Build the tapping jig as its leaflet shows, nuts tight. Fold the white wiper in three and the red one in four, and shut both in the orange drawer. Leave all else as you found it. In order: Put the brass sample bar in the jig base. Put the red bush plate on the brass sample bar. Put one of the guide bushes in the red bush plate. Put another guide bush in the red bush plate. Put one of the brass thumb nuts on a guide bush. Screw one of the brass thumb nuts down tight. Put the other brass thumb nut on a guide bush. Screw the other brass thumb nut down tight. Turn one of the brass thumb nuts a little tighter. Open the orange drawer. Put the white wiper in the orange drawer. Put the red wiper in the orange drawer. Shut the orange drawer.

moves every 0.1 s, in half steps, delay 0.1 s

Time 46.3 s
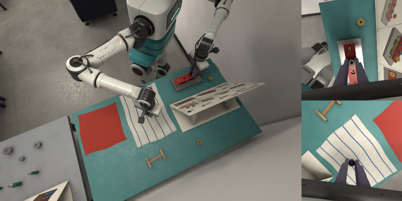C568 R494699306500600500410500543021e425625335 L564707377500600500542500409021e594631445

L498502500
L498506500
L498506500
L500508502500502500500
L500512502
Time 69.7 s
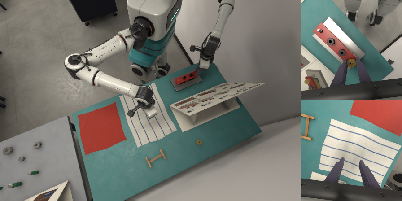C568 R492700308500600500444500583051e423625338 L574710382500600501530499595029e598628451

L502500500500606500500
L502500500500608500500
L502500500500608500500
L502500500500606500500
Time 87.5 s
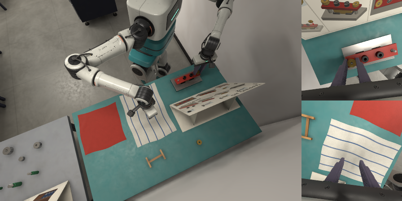C568 R492700308500600500444500583051e423625338 L574711382500600500402500482027e600636452

L502500500500562500509
hold
hold
hold
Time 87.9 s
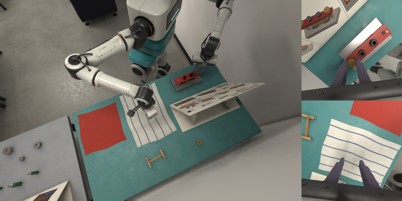C568 R492700308500600500444500583051e423625338 L574711382500600500402500519033e600636452

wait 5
L498500500
hold
hold
hold
L500500500500458500500
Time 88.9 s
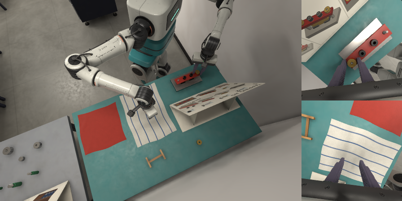C568 R492700308500600500444500583051e423625338 L574711382500600500402500519036e600636452

L500500500500414500500
L500500500500400500500
L500500500500398500500e497488495
L500500500500398500500
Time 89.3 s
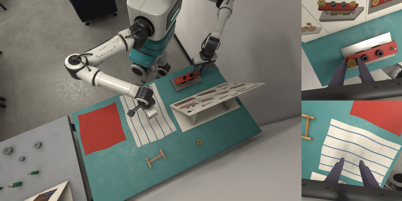C568 R492700308500600500444500583051e423625338 L574711382500600500405500468036e600636452

L500498498500398500500
L500500500500398500500
L500500500500400500500
L500500500500400500500
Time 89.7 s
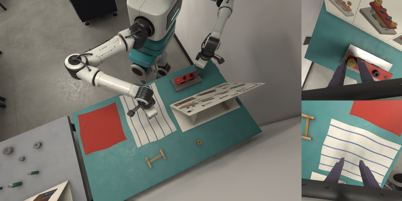C568 R492700308500600500444500583051e423625338 L574711381500600500456500410036e599634451

L500500500500398500500
L500500500500398500500
L500500500500398500500
L500500500500400500500
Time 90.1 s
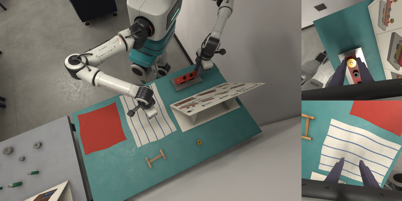C568 R492700308500600500444500583051e423625338 L574711381500600501532501405036e599633451

L500500500500400500500
L500500500500398500500
L500500500500406500500
L500500500500442498500
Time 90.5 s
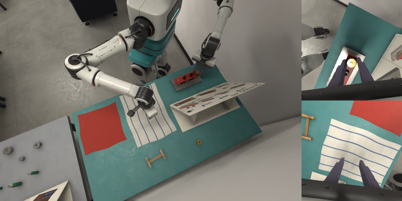C568 R492700308500600500444500583051e423625338 L574711381500600501589501455036e599632451

L500500500500480498500
hold
L500500500500500500464
hold
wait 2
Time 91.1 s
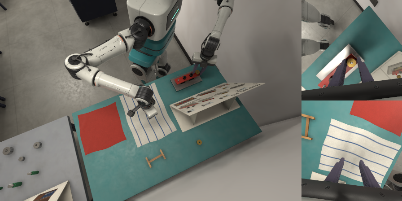C568 R492700308500600500444500583051e423625338 L574711381500600501598500480036e599632451

hold
hold
hold
hold
L500500500500544500500
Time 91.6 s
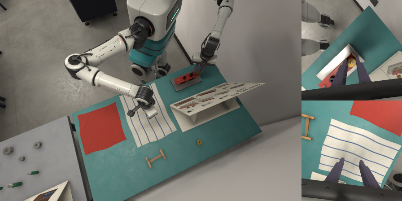C568 R492700308500600500444500583051e423625338 L574711381500600501598500480027e599632451

L500500500500588500500
L500500500500600502500
L500500500500600502500
L502500500500602502500
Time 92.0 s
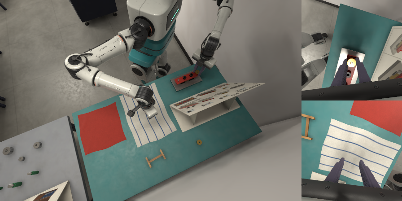C568 R492700308500600500444500583051e423625338 L573711381500600500568500427027e599633451

L502500500500602502500
L502500500500600500500
L502500500500600500500
L502500500500602500500
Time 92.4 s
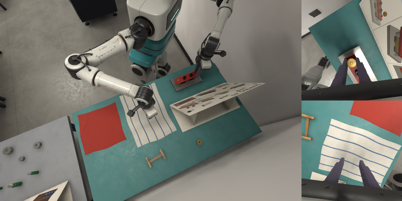C568 R492700308500600500444500583051e423625338 L573711382500600500497500400027e599634451

L502500500500602500500
L502500500500600500500
L502500500500600500500
L502500500500602500500
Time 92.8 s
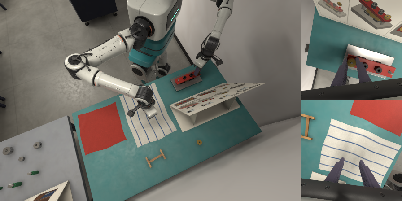C568 R492700308500600500444500583051e423625338 L573711382500600500427500431027e599635452

L502500498500594500513
L502500498500558500500
L502500498500520500500
hold
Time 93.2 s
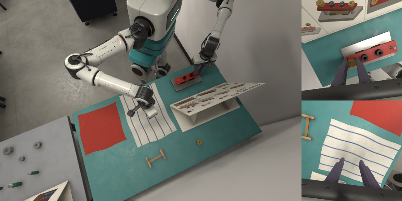C568 R492700308500600500444500583051e423625338 L574711382500600500402500480030e600636452

L498500500
hold
hold
hold
R518502459500498500500 L503466514500496500500
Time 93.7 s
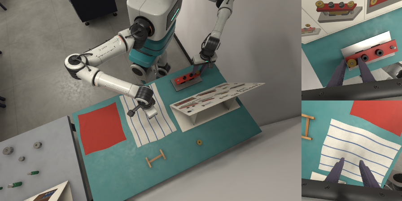C568 R492700308500600500444500583051e423625338 L574711382500600500402500480040e599636452

R535504421500496500500 L505436532500490500500
R540506410500494502500 L509448543500480500500
R540506408500494500500 L509474551502468502500
R540506408498496500500 L511488561502464502500
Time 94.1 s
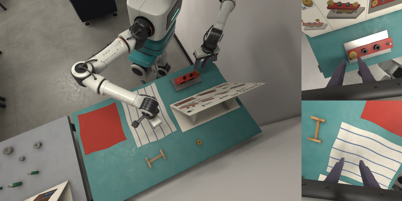C568 R498701295500600501441499581051e431628329 L575702387500600499404500472040e603630457

R542504407498496500500 L512494567500464500500
R542504407498494500500 L512496569500464500500e523488563
R544506409498494500500 L513498571502464502503e519486563
R553506413498494500500 L513498571502464502500
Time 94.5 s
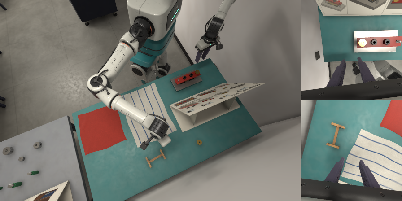C568 R507702274500600501438499579051e447636318 L577700402501600499416500446040e608628470

R564508423496494501500 L512498569502464502500
R578508441496494501500 L512496569502464500500
R588510461496492501500e607510486 L513496571500464500500
R595510486496492499500 L513498571500464502500
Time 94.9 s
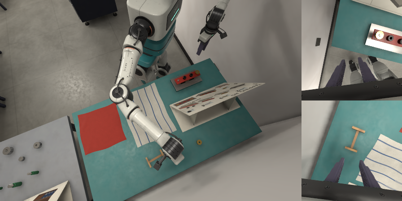C568 R521704258500600502435499576051e470643312 L580699417500600500434500425043e612626485

R597508506496494499500 L512498569502464502500
R597510523498494500500 L510496569502464500500
R594512531498494500500 L510496569502464500500
R592510538498496500500 L513498571502464502500
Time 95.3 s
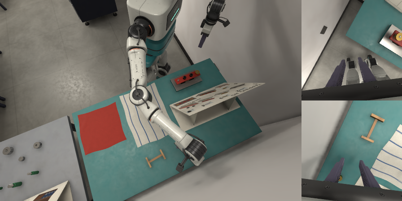C568 R542706259500600501431499572051e489644311 L583698433500600499458500409043e612626502

R590508540498496500500 L513498571500466502503
R591510542500494498500 L512496569500466500500
R584510540500494498500 L512496569502464500500e473500575
R552506522 L512496569502464500500e467500576
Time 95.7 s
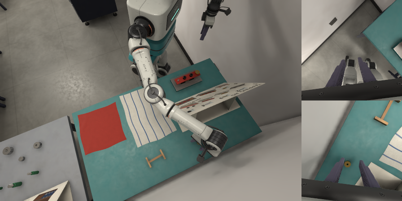C568 R562708267500600501428499569051e504645315 L586698449500600499484499401043e608627521

L512498565502466500500e465504575
L506498540500480500500
hold
R500502500 L500500500502500502500
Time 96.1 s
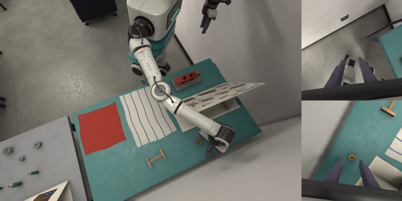C568 R569709270500600500427500568051e510645317 L588697461500600499507499400046e601628536

hold
hold
hold
hold
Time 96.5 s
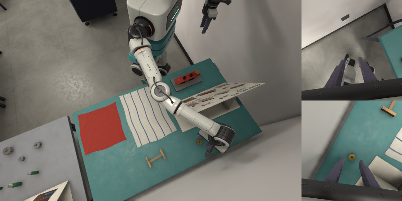C568 R569709270500600500427500568051e510645317 L588697461500600500508500400046e602628535

Re500488498
Re499478496
Re499476496
Re499474496
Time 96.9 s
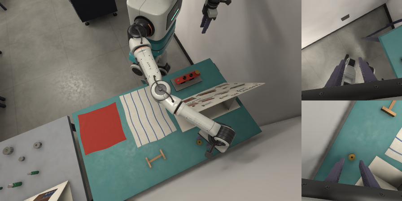C568 R569709270500600500427500568051e509643316 L588697461500600500507500400046e602628535

hold
Re502480500 Le500500500
Re505472503
Re505474503
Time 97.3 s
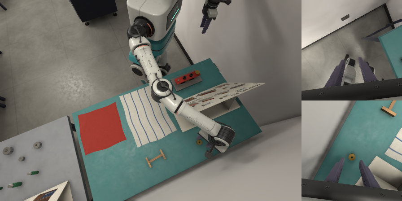C568 R569709270500600500427500569051e509638316 L588697461500600500507500400046e602628535

Re507470503
Re507474503
hold
Re509478504
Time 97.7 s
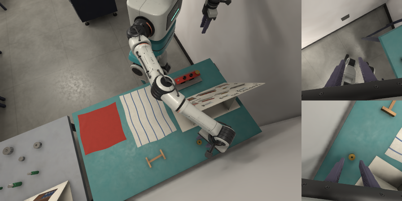C568 R569709270500600500427500568051e510633317 L588697461500600500507500400046e602628535

hold
Re509478506
hold
hold
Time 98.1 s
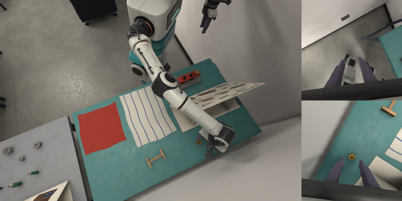C568 R569709270500600500427500568051e512628318 L588697461500600500507500400046e602628535

R500500500
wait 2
R500530500
R500558502
R500562502e504540497
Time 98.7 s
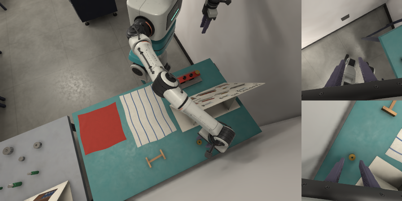C568 R569711270500600500427500568051e513629318 L588697461500600500507500400046e602628535

R500550500e502538498
R498540498
R500530500
R502516500
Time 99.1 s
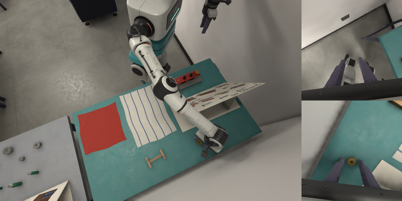C568 R569723270500600500427500568051e514637318 L588697461500600500507500400046e602628535

hold
R500500500
R498500500500500500460
R498500500500500500460
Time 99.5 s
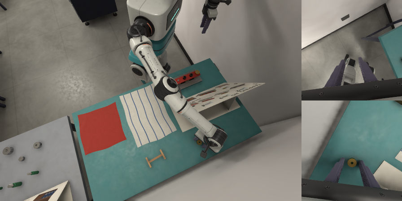C568 R569725271500600500427500568051e514638318 L588697461500600500507500400046e602628535

R500500500500500500460
R500500498500500500461
R500500500
hold
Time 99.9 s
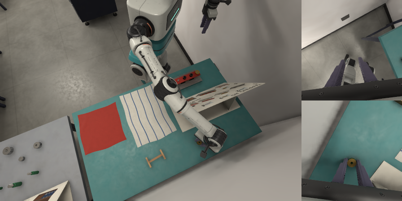C568 R569725270500600500427500568029e514638318 L588697461500600500507500400046e602628535

hold
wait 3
R498454498
R491410496500498500500
R465408487500490500500 L500500500
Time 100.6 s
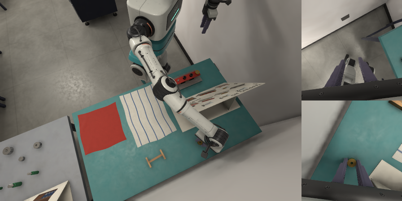C568 R569718270500600500427500568029e513636317 L588697461499600500507500400046e602628535

R438434476500480502500e437472481
R417462466500474502500e426486479
R404482463502470500500e421490482
R400492462502468500500
